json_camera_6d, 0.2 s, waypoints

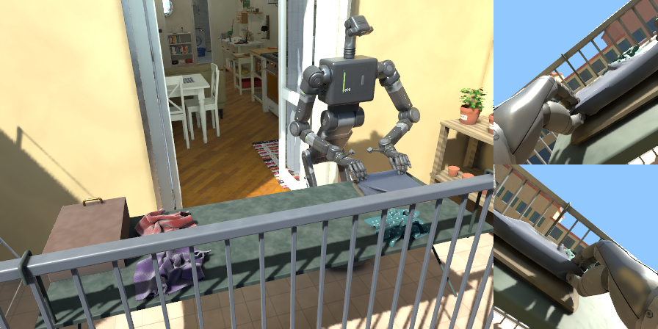R 582 69 1770, 33 90 -30, 27 -39 -88, 2, tips 21 43 122, 26 62 127, 5 58 127, -12 51 122, -28 52 109. L 791 41 1813, 10 93 -35, -4 35 94, 3, tips 17 -36 123, 22 -55 126, 5 -53 126, -12 -49 123, -28 -88 110. Base. Camera 1623, -4 -91 -42
{"right": {"position": [0.582, 0.069, 1.770], "rotation": [0.906, -0.209, 0.368, 0.268, -0.389, -0.881], "gripper": 0.002, "thumb": [0.021, 0.043, 0.122], "index": [0.026, 0.062, 0.127], "middle": [0.005, 0.058, 0.127], "ring": [-0.012, 0.051, 0.122], "little": [-0.028, 0.052, 0.109]}, "left": {"position": [0.791, 0.041, 1.813], "rotation": [-0.995, 0.079, -0.068, -0.036, 0.350, 0.936], "gripper": 0.003, "thumb": [0.017, -0.036, 0.123], "index": [0.022, -0.055, 0.126], "middle": [0.005, -0.053, 0.126], "ring": [-0.012, -0.049, 0.123], "little": [-0.028, -0.088, 0.110]}, "base": [0.000, 0.000, 0.000]}

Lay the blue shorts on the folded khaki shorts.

{"right": {"position": [0.582, 0.067, 1.770], "rotation": [0.909, -0.206, 0.363, 0.267, -0.381, -0.885], "gripper": 0.000, "thumb": [0.016, 0.042, 0.120], "index": [0.022, 0.057, 0.123], "middle": [0.005, 0.060, 0.124], "ring": [-0.013, 0.061, 0.122], "little": [-0.028, 0.062, 0.110]}, "left": {"position": [0.791, 0.039, 1.812], "rotation": [-0.995, 0.079, -0.068, -0.036, 0.350, 0.936], "gripper": 0.000, "thumb": [0.017, -0.041, 0.120], "index": [0.020, -0.055, 0.124], "middle": [0.004, -0.058, 0.125], "ring": [-0.014, -0.059, 0.123], "little": [-0.027, -0.079, 0.110]}, "base": [0.000, 0.000, 0.000]}
